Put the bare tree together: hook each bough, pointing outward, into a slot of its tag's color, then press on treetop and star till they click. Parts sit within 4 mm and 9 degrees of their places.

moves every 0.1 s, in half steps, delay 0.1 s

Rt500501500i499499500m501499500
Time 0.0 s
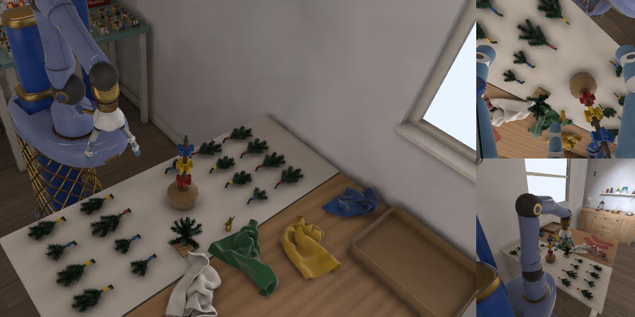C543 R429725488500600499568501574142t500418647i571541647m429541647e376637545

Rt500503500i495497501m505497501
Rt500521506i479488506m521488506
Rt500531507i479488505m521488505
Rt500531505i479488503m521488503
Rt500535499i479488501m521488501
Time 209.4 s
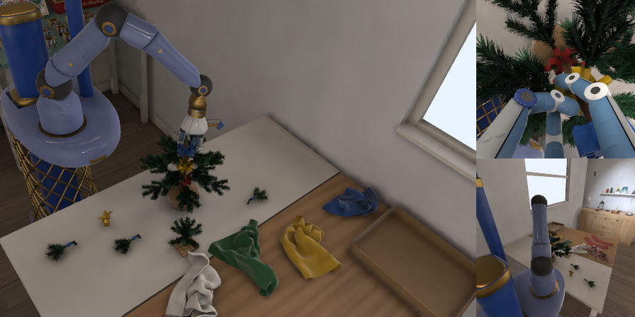C543 R489751516493597476470475408012t500520619i510503647m489503647e427644531

Ri509505499m491505499
Rt500500501i508505500m493505500
Ri502503500m499503500
Rt500499501i499502500m502501500
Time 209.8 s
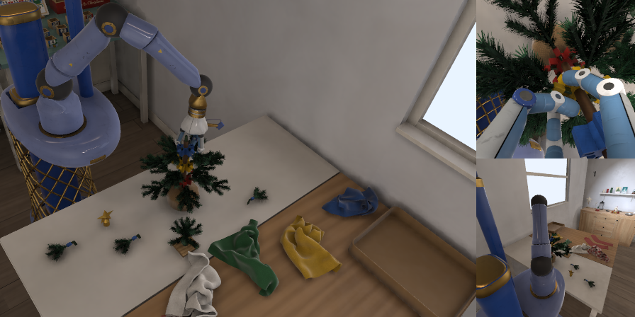C543 R489751516493597476470475408026t500520619i519508647m480508647e427644531

Rt500499502m503500500
Rt500499503i498500500m502500500
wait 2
R500492503490500502500
R502482510482500506500
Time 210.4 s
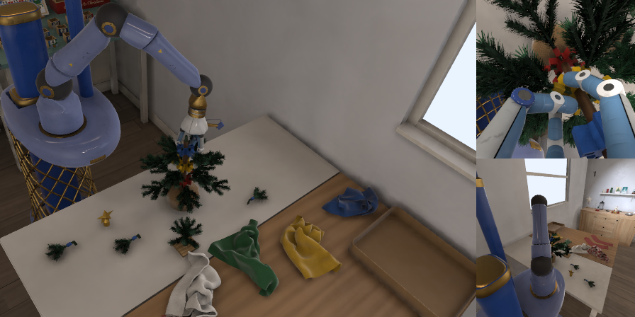C543 R489751516492597475470474408023t500519623i517509647m483509647e427644531

R508468522479500506500
R509454530482498506500
R502444538494492508500
R491444542508484506500
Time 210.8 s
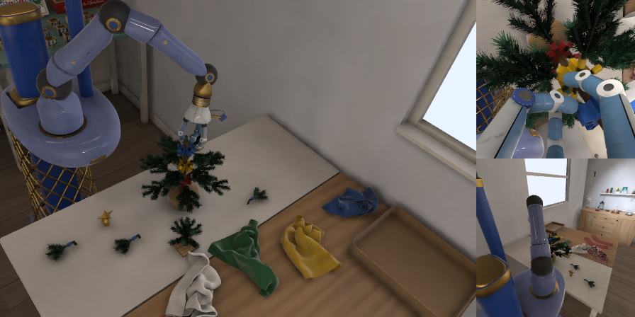C543 R490743521489592463472462412022t500519623i517510647m483509647e428644537

R469456529525468510500
R441470511537452515500
R421484495545440514500
R410494483549432512500
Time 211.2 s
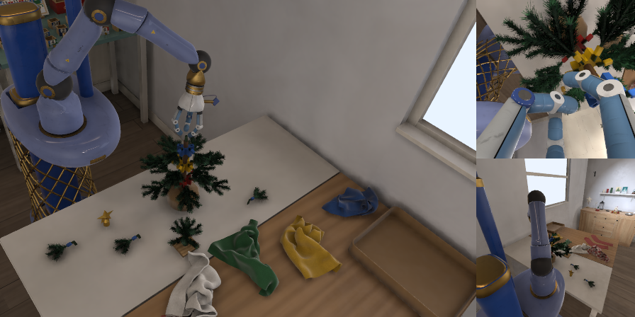C543 R479735526489598482507483402022t500519623i517510647m483509647e415635532

R405504473550430508500
R403512466551428504500
R401522460548426496500
R403532454543426489500
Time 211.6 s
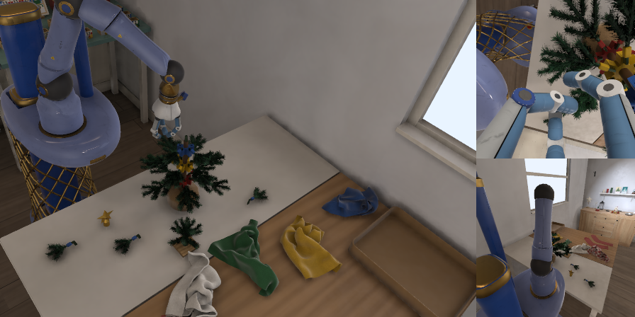C543 R461737522489599507551512415022t500519623i517510647m483509647e403630526

R410544446535424480500
R418556440528424469500
R435566428516426462500e477510440
R451572415509428455500
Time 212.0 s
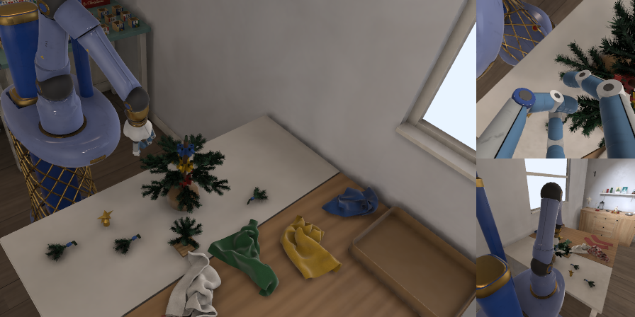C543 R443747510497596526590514458022t500519623i517510647m483509647e394629519

R473574405501434454500
R491574399496440455500
R506574396492446460500
R513572394489450460500
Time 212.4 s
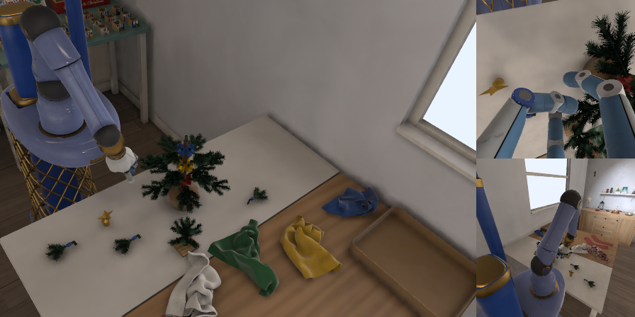C543 R439765487517594530598480509022t500519623i517510647m483509647e389640492

R518572393488454461500
R520570394487456463500
R523568397487458466500
R524564403486462470500
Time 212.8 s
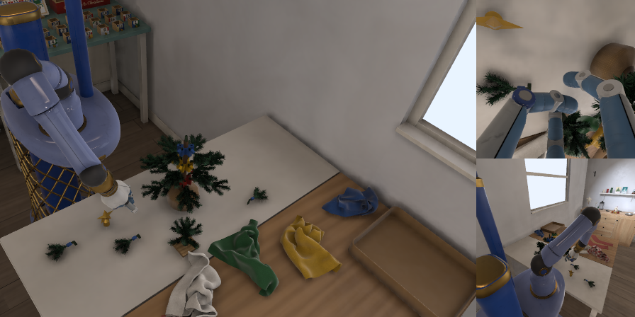C543 R442778468529590531584460537022t500519623i517510647m483509647e382654474

R519548424486472476500
R512534448490482481500
R506516474495490491500
R504506493497496497500
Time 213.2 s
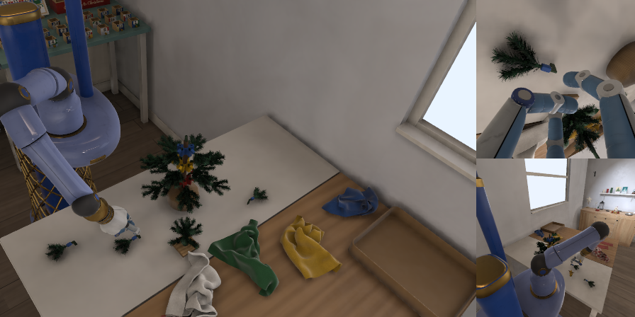C543 R445787454538587532568451555022t500519623i517510647m483509647e376671462

hold
hold
R500522500
R503546500500498500500
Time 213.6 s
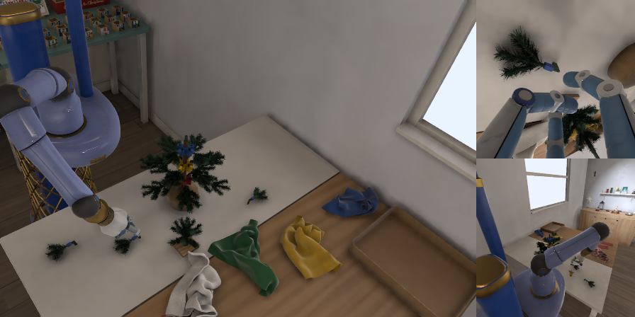C543 R446788453538587531567451556022t500519623i517510647m483509647e376672462

R503556500
R503550500498498499500
R502530501
R499512502
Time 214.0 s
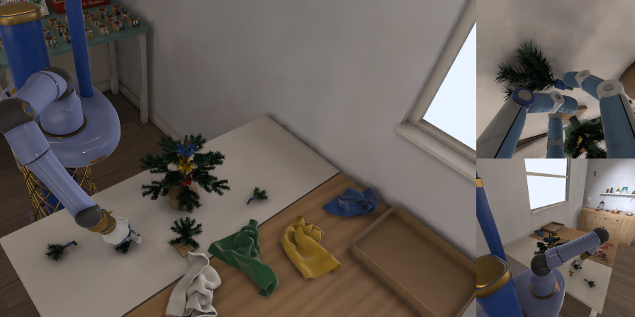C543 R446799453538587532566451557022t500519623i517510647m483509647e378682458

hold
hold
Ri492495500m508496500
Ri491495500m509495500
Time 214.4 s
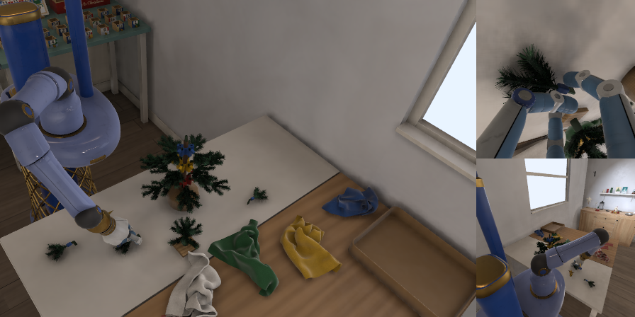C543 R446800453538587531566451557020t500519623i515509647m484509647e377682458

Ri492495500m509495500
Ri494497499
Ri491496498m509496498
R500500500i488495496m512495496
Ri485494493m515494493
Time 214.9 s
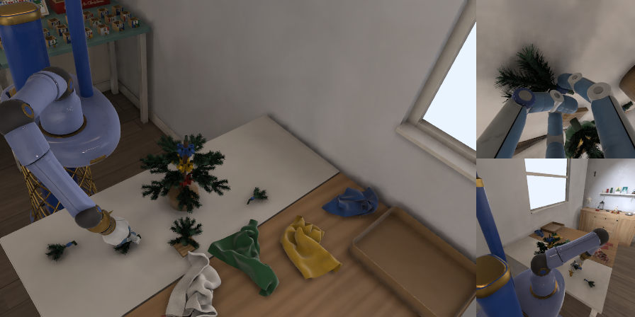C543 R446799453538587531566451557012t500519623i510505648m489505649e377682458

Rt500500499i483494490m517494490
Rt500501497m517496491
Rt500501497i483497491m517498491
hold
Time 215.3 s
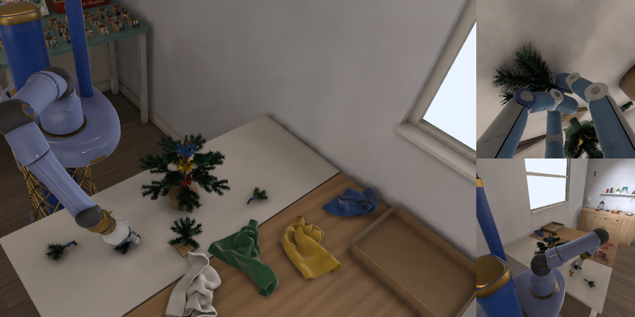C543 R446799453538587531566451557011t500519621i510503648m490503648e377681458

hold
R500482500
R502460501499502502500
R502428510494512508500
R505402522487524515500
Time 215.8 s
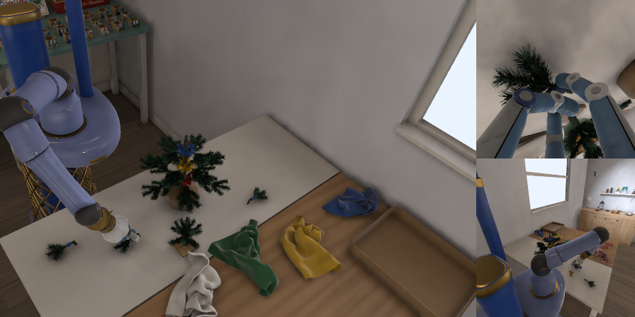C543 R446795453538587531567452557011t500520619i510503648m490503648e377678460

R507386539480540525500
R509384552474554531500
R508390559472560531500
R509396562470562530500e577394692
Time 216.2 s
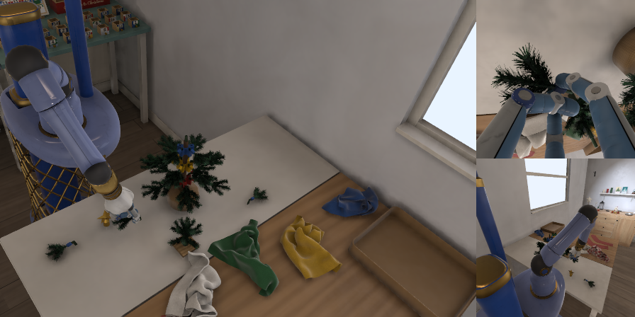C543 R447773460529595508587471541011t500520620i510503648m490503648e389648481

R510402566468562526500e548426677
R509408570470562524500e521452650
R513414576471566520500
R521418588469570516500
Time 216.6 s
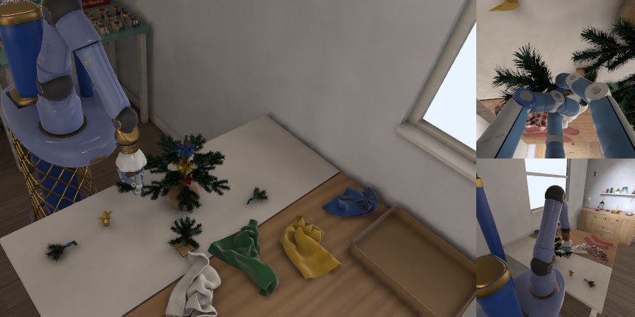C543 R449752474508597479600492502011t500520619i510503648m490503648e399631517

R532424599471572507500
R543432605477570496500
R553440606483568486500
R559446604491566477500
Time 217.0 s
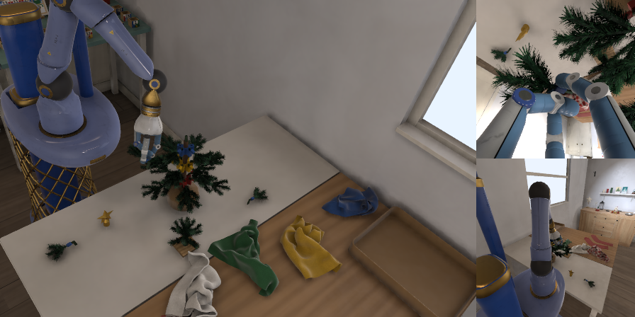C543 R456734496489591461585488449011t500520619i510503648m490503648e399628534

R568446600497564469500
R573446597502564463500
R573450587506564461500
R572458576509560461500
